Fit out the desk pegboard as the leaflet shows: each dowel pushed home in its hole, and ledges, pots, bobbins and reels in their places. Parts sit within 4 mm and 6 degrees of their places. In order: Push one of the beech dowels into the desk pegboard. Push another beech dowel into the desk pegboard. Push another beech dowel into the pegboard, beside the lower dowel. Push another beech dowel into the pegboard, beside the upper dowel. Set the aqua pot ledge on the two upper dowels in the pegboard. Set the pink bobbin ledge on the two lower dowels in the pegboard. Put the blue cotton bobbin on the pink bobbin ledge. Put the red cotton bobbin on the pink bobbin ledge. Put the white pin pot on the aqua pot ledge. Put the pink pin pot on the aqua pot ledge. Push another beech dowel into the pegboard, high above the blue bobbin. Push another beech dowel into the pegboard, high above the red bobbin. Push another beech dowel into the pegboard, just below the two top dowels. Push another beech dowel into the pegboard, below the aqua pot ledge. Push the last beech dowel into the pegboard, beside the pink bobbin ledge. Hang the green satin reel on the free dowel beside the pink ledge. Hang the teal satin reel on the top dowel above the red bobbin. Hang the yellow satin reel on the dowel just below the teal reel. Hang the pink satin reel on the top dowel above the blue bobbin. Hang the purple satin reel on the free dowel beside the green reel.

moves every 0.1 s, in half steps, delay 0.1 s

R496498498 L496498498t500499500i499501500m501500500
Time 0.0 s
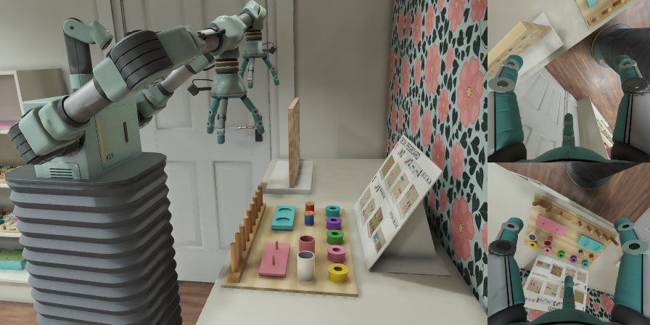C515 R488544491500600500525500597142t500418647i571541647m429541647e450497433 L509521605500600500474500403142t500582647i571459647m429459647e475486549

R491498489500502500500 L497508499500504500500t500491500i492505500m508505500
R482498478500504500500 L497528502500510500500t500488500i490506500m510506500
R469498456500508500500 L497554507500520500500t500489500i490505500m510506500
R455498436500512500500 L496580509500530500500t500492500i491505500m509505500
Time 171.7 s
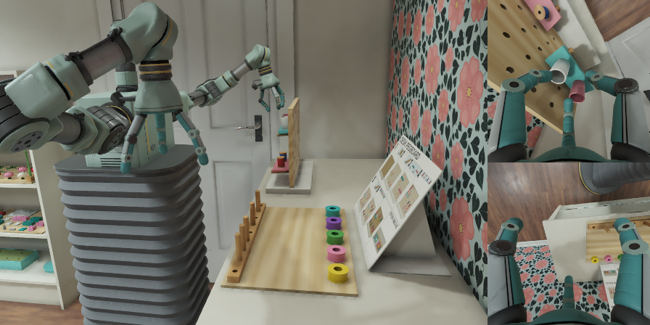C515 R458544429500600500572500569142t500418647i571541647m429541647e403518400 L533553678526596493409527531057t500537647i532481646m468481647e459534680

hold
L500496496
hold
hold
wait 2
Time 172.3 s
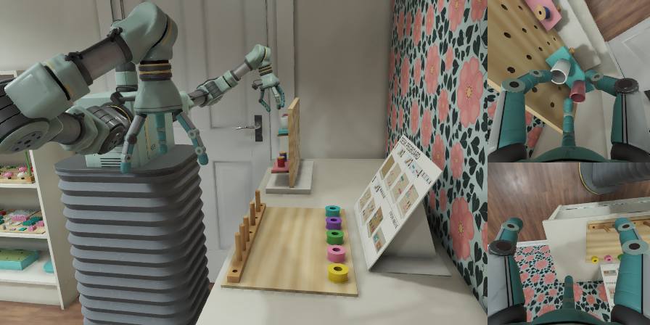C515 R458544428500600500572500569142t500418647i571541647m429541647e403518400 L534553678526596493409527531057t500537647i532481646m468481647e460534679

B500497503
B499488511
L496496498 B499476523
B499463535
B499452545
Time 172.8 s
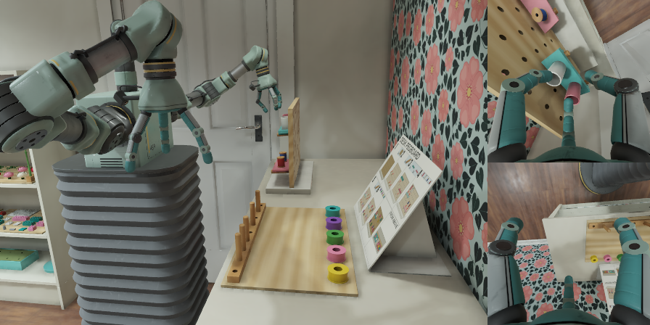C515 R460543428500600500571501570142t500418647i571541647m429541647e406518395 L530554679526596493408527528057t500537647i532481646m468481647e454534677

B499444553
B499438558
B499435561
B499436561
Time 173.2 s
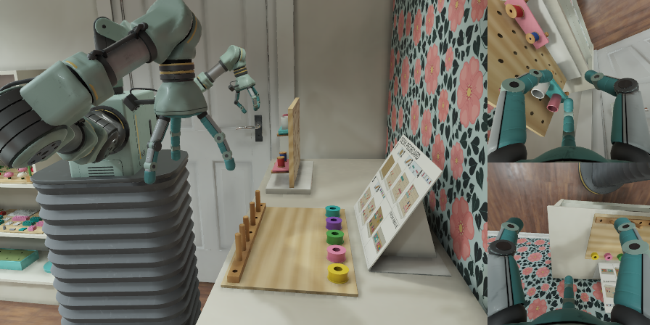C515 R472544413500600500559500581142t500418647i571541647m429541647e423518375 L503552672527596498405527514057t500537647i532481646m468481647e430534661

B500439559
B500445553
B499453545
B498464534
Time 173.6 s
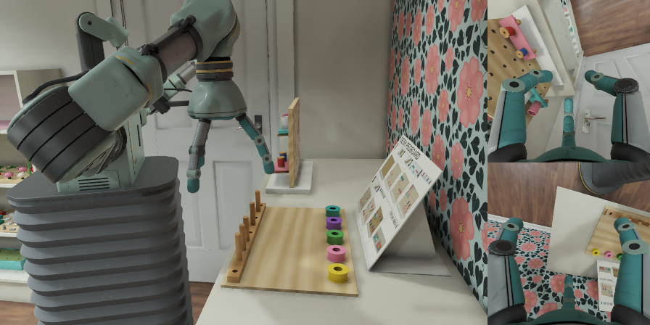C515 R487544402500600500546500589142t500418647i571541647m429541647e447517356 L478552663527596501404527499057t500537647i532481646m468481647e405534638

B499476523
B500489510
hold
hold
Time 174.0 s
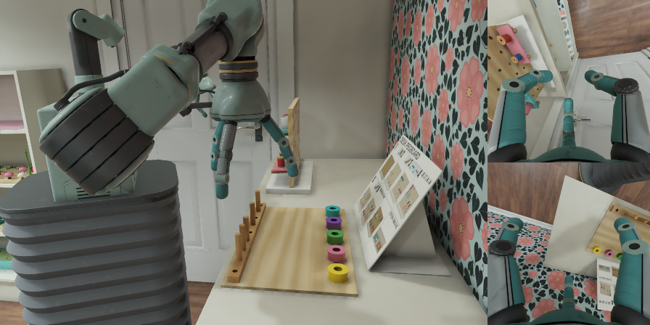C515 R497544396500600501538500593142t500418647i571541647m429541647e459517349 L464552655527596504404527491057t500537647i532481646m468481647e396534627

hold
hold
L498492492502500499500
hold
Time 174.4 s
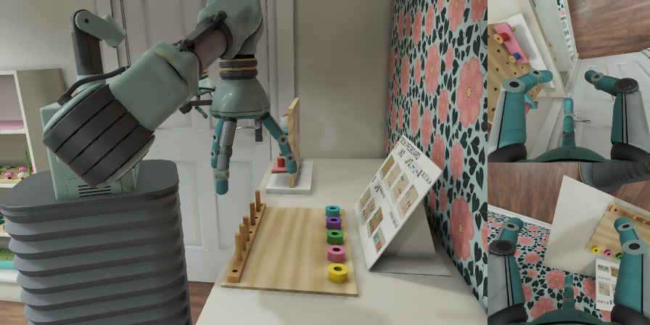C515 R496543398500600500538500592142t500418647i571541647m429541647e458518349 L464553657527596504404527491057t500537647i532481646m468481647e396534628

hold
hold
hold
L504502476502504499500
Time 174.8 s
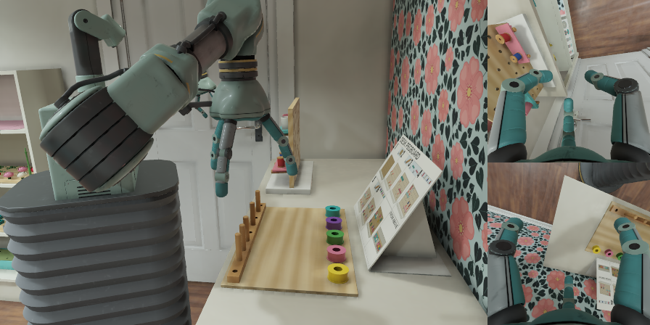C515 R496544397500600500538500592142t500418647i571541647m429541647e458518349 L464552656527596504404527491057t500537647i532481646m468481647e396534628

L511506449503510501500
L520512413505518501500
L527518390505522501500
L531522374507526500500
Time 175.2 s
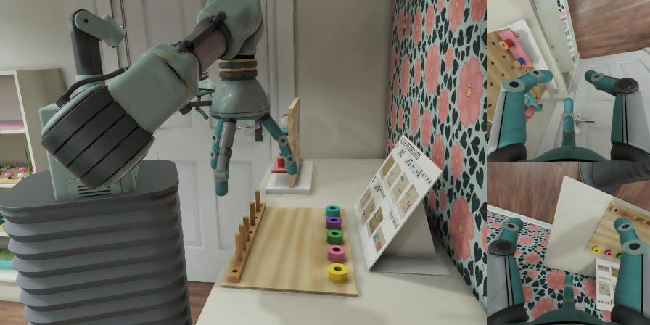C515 R496543398500600500538500592142t500418647i571541647m429541647e458518349 L466553652527596504404527494057t500537647i532481646m468481647e394535628

L534524367505528501500
L535526364505528501500
L537526363505528501500
L537526363505528501500
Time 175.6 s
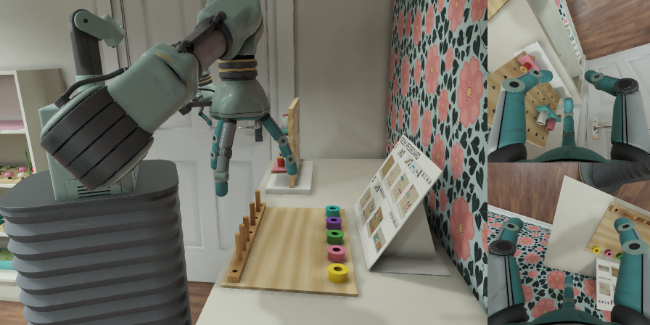C515 R496544398500600500538500592142t500418647i571541647m429541647e458518349 L471557632527596505404526509057t500537647i532481646m468481647e394536628

L536526366504528502500
L536526366502528503500
L536526366499528503500
L536526366498530504500
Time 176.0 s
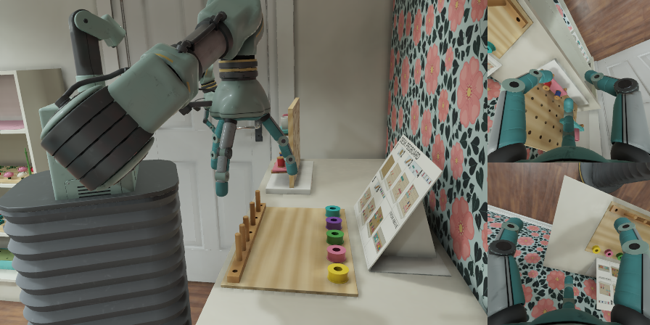C515 R497544398500600500538500592142t500418647i571541647m429541647e458518349 L478563608526596504407524526057t500537647i532481646m468481647e403537628

L536528366496530505500
L536528366494530506500
L536528366494528506500
L534528367494528506500
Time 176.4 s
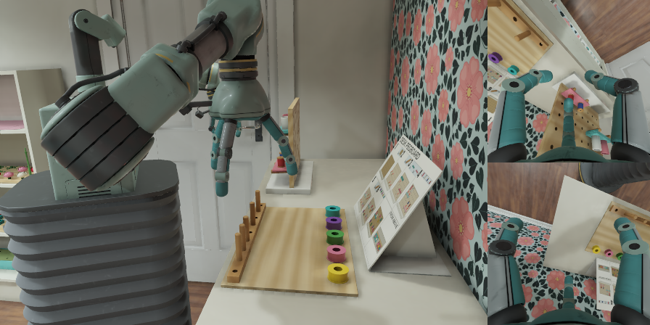C515 R497544397500600500538500592142t500418647i571541647m429541647e458518349 L483567586524597498412522541057t500537647i532481646m468481647e418538626

L532528367494528506500
L531528365497528507500
L529530366497528507500e621518441
L526530365500528507500e624518430
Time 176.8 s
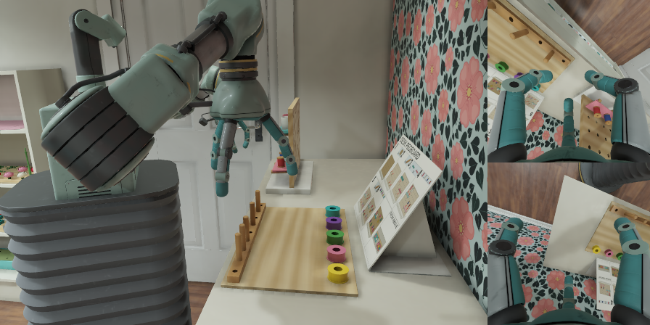C515 R497544397500600500538500592142t500418647i571541647m429541647e458518349 L489572564519598492418520554057t500537647i532481646m468481647e436539619

L524530366500528507500e620520421
L521532364502528508500e620518409
L518532363505528509500e617514399
L513534363509528511500e614508387
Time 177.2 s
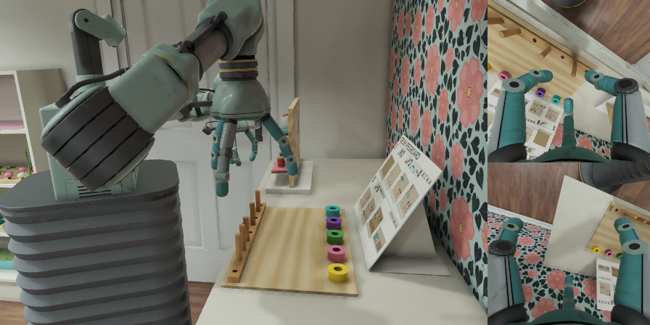C515 R497544397500600500538500592142t500418647i571541647m429541647e458517349 L493578542514599490427517566057t500537647i532481646m468481647e456542607

L509532364512528512500e608508377
L505534364513528513500
L500538365512528512500
L494542366511528510500
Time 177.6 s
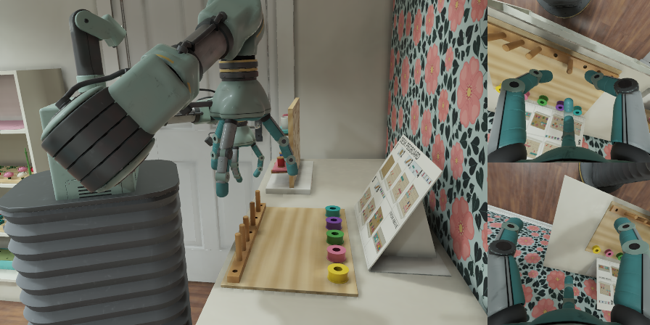C515 R497544397500600500538500592142t500418647i571541647m429541647e458518349 L495584519505600495438507578057t500537647i532481646m468481647e474543588

L489546369508530505500e560530368
L486550373504530502500e546548372
L487556382501530502500e533564380
L490554401500524500500
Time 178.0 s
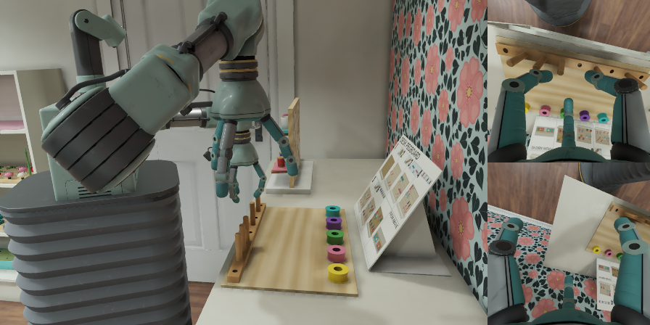C515 R497544397500600500538500592142t500418647i571541647m429541647e458518349 L494590500500600500449500586057t500537647i532481646m468481647e485546566

L491548424499520498500
L493532453499512498500
hold
hold
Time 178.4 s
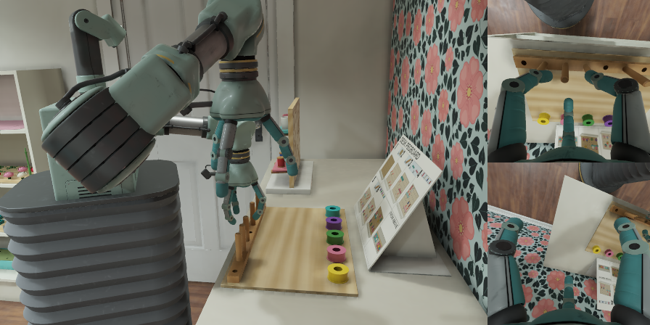C515 R497544397500600500538500592142t500418647i571541647m429541647e458517349 L493600483500600501462499593057t500537647i532481646m468481647e487554552

hold
L498498501
hold
L498506501t500492500i494504501m508505500
L498522501t500488500i490506501m511507500
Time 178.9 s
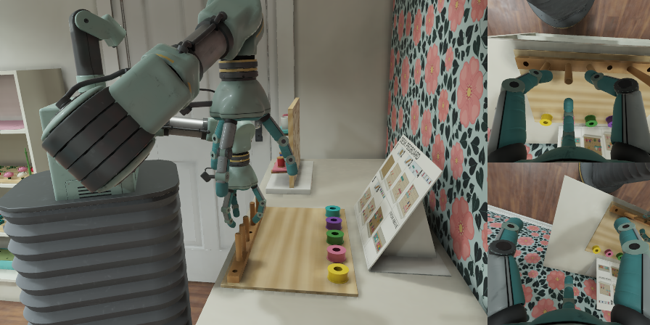C515 R497544397500600500538500592142t500418647i571541647m429541647e458517349 L493601482500600500463500593057t500537647i532481646m468481647e487555551

L498538501498500501500t500488500i490506500m511507500
L499548503t500488500i489506500m511507500e486558497
L499544503t500488500i489506500m510506500
L498534501t500497499i496502498m504502498
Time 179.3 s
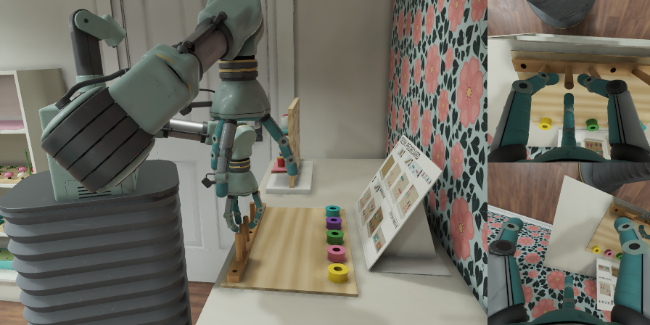C515 R497544397500600500538500592142t500418647i571541647m429541647e458517349 L493606482500600500463500593031t500523647i521488647m480489647e486560551

L498520501t500494498i491505496m509505496
Lt500499499i499501499m502501499
L497494502t500495499i495503499m506503499
L497476502t500492497i491505496m509505496
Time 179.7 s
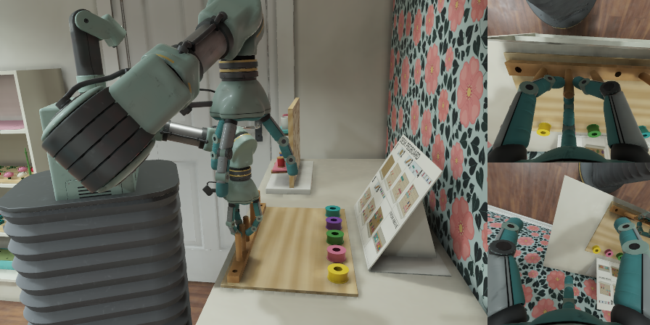C515 R497544397500600500538500592142t500418647i571541647m429541647e458517349 L493611482500600500463500593014t500516646i513492645m488493645e485565551

L499452505498500497500t500490496i487507494m512507493
L499428510493500492500
L503406521485502486500t500492496e504450537
L507392535476502479500e494458560
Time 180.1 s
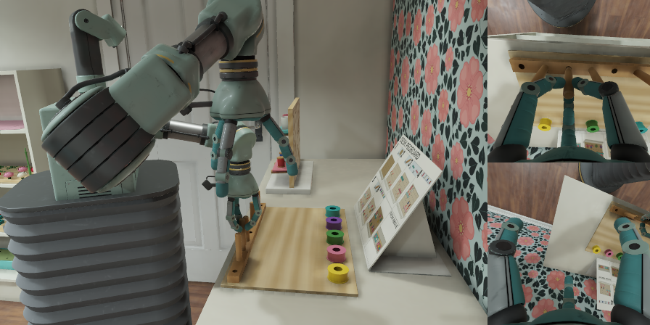C515 R497544397500600500538500592142t500418647i571541647m429541647e458517349 L493605482501600499463502593011t500514645i512493645m490494645e486560552

L516390553470504474500e481476581
L526396571467504469500e468498601
L534410587468506466500e454522609
L543426602468508466500e439550612
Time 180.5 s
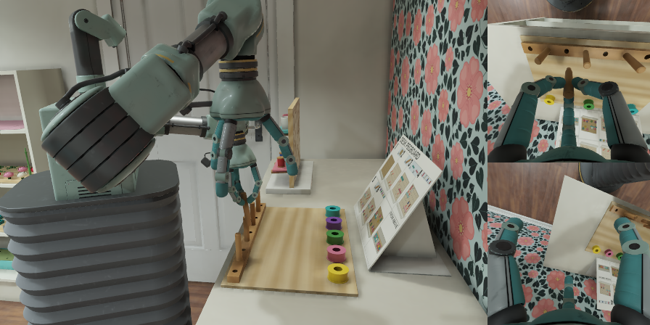C515 R497544397500600500538500592142t500418647i571541647m429541647e458517349 L496588489514598483466520592010t500514645i512493645m490494645e484555564

L548440614469508465500e426572605
L549454624474508464500e417586594
L549466632477508465500e409596581
L548476637481508465500e405598567
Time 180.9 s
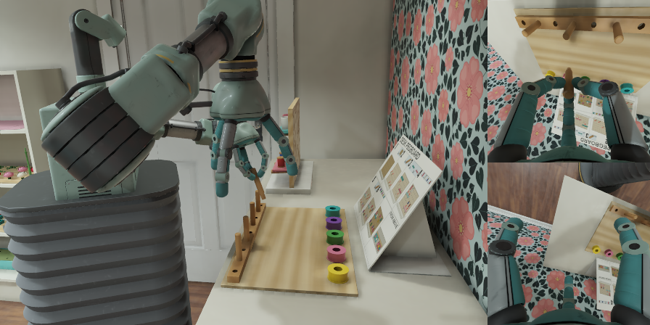C515 R497544397500600500538500592142t500418647i571541647m429541647e458518349 L505577505531589465476543587010t500514645i512493645m490494645e473564582

L542484640484506465500e404594553
L537488643487506466500e408588541
L531490645489504467500e414578531
L525490646492504467500e420570522
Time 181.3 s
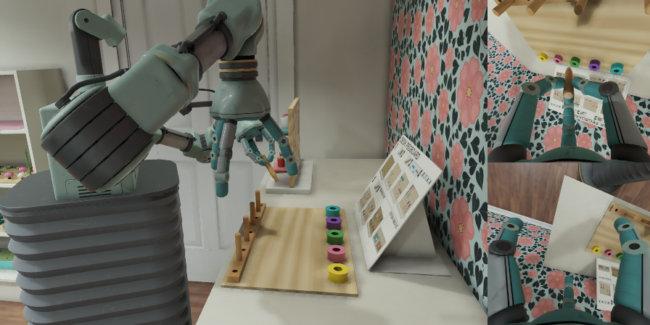C515 R497544397500600500538500592142t500418647i571541647m429541647e458518349 L512574524543578455488554583010t500514645i512493645m490494645e458579593

L518490646494502466500e427560514
L512488647495500468500e435552509
L507488647497498467500e443544506
L502486646498498469500e453536503
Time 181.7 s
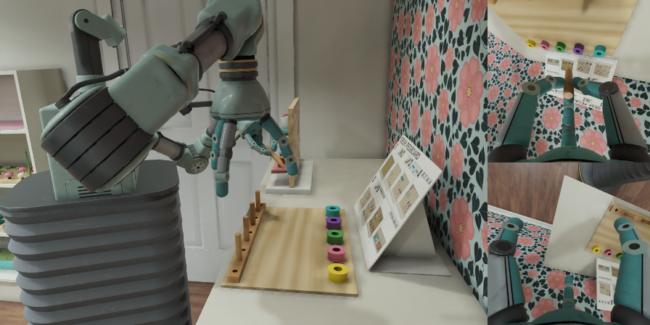C515 R497544397500600500538500592142t500418647i571541647m429541647e458518349 L518572551557565450501560580010t500514645i512493645m490494645e445589596

L497486646499496468500e460528503
L493484644500494469500e468520501
L491482643500492469500e475514501
L488480643500492469500e484508500
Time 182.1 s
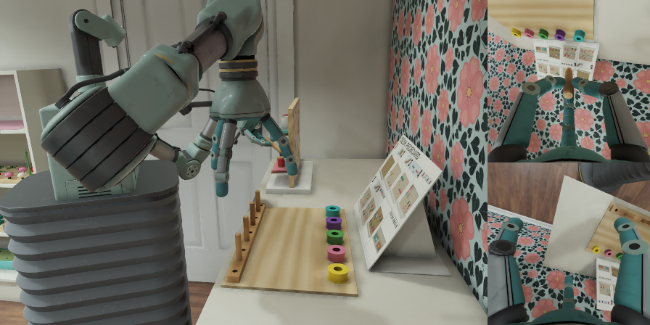C515 R497544397500600500538500592142t500418647i571541647m429541647e458518349 L519569574568553450511561579010t500514645i512493645m490494645e438594597

L486478644502490468500e491504501
L483478643502488468500e501500502
L483476643502484468500e508496502
L485474642501482467500i488507493e517490501
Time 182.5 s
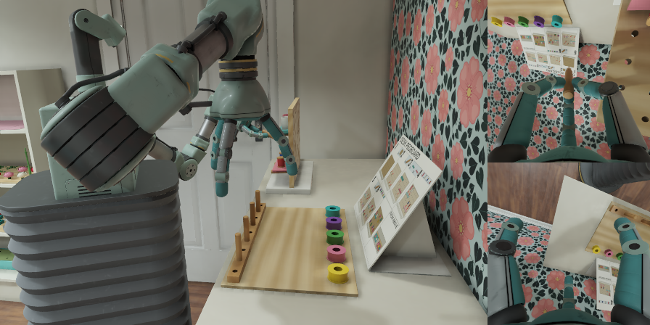C515 R497544397500600500538500592142t500418647i571541647m429541647e458518349 L518566595577542452517559579010t500514645i512493645m490494645e435595598

L490472639503480466500e525484499
L495472639502478464500e534478498
L504470635501476462500e546470495
L515470629501474462500e554464493
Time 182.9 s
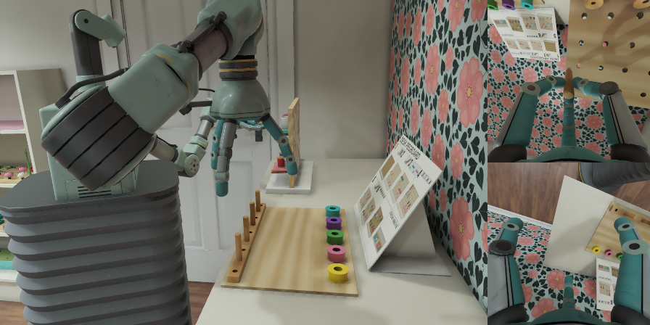C515 R497544397500600500538500592142t500418647i571541647m429541647e458518349 L516561621589525462520554582010t500514645i512493645m490494645e438593598

L529472613500474465500
L540476593499478471500
L541480564499482479500
L536486537499488487500
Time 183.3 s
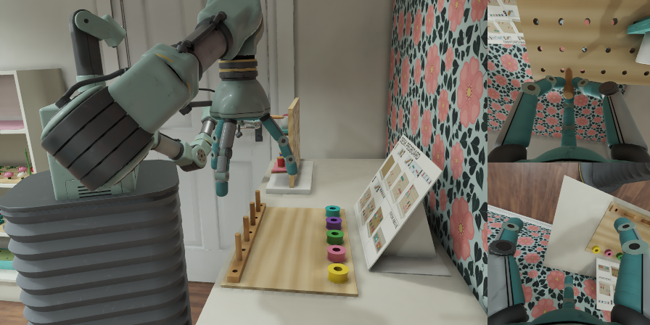C515 R497544398500600500538500592142t500418647i571541647m429541647e458518349 L521557641596506474520551584010t500514645i512493645m490494645e446587598

L525490515
hold
L504494500
hold
